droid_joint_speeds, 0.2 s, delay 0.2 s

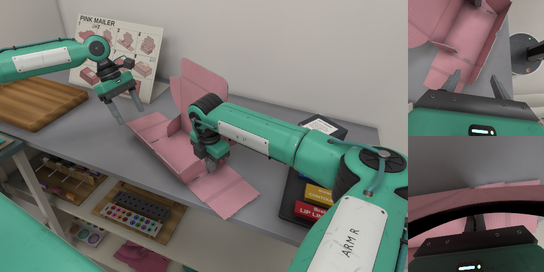R joints 91 12 -99 88 -97 82 -85, 607 30 873, 14 -4 -99, -30 -95 0, 2. L joints 85 63 -80 98 110 -80 -60, 590 314 961, 2 -45 -90, -100 6 -5, 73. Torso joints 566. Base. Camera 99 -220 1423, 69 38 -61, 51 -86 4

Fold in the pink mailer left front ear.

[0.00, 0.00, 0.00, 0.00, 0.00, 0.00, -0.01, 1.00, -0.27, 0.18, -0.06, 0.12, -0.11, 0.03, -0.49, 0.34, 0.000, 0.000, 0.000, 0.00]
